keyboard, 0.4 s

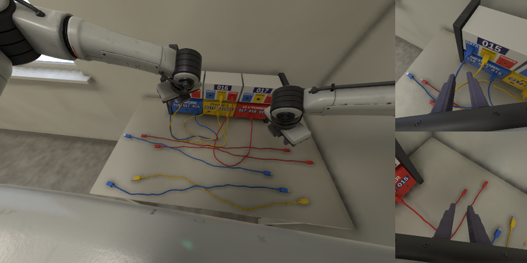R 329 421 276, 50 85 19, 35 0 -94, 27. L -96 365 423, -29 81 51, 86 -1 50, 27. Base. Camera 576, 0 81 59, 100 0 0

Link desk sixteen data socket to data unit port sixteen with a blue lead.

R> a20 f22 s35 e9 j1 L> a87 f19 s13 q13
